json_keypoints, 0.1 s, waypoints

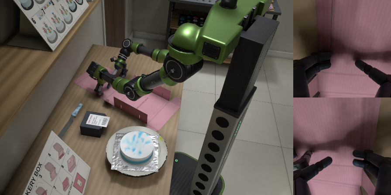R 655 -83 25, 0 19 -98, 0 -98 -19, 44, tips 0 -30 130, 12 31 131, -12 31 131. L 659 56 6, 0 -1 -100, 1 -100 1, 52, tips 0 37 129, 12 -32 131, -12 -32 131. Base. Camera -281 1068 1221, 38 -63 -68, -83 -56 5
{"right": {"points": [654.5, -105.7, 142.6, 654.9, -51.7, 30.8, 654.9, -114.7, 18.7], "thumb": [0.0, -30.5, 129.7], "index": [11.5, 31.0, 130.9], "middle": [-11.5, 30.6, 130.5]}, "left": {"points": [658.5, 57.3, 126.3, 659.2, 19.8, 6.7, 658.8, 91.8, 5.8], "thumb": [0.0, 37.3, 129.3], "index": [11.5, -31.7, 131.2], "middle": [-11.5, -31.9, 131.2]}, "base": [0.0, 0.0, 0.000]}

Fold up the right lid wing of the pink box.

{"right": {"points": [656.3, -148.5, 167.2, 656.1, -93.5, 55.8, 656.0, -156.7, 43.2], "thumb": [0.0, -30.0, 129.0], "index": [11.5, 29.9, 130.9], "middle": [-11.5, 29.9, 130.3]}, "left": {"points": [656.8, 59.9, 112.7, 656.8, 15.8, -5.8, 656.9, 95.4, -8.7], "thumb": [0.0, 34.3, 129.4], "index": [11.5, -39.6, 135.9], "middle": [-11.5, -39.7, 137.0]}, "base": [0.1, -0.1, 0.000]}
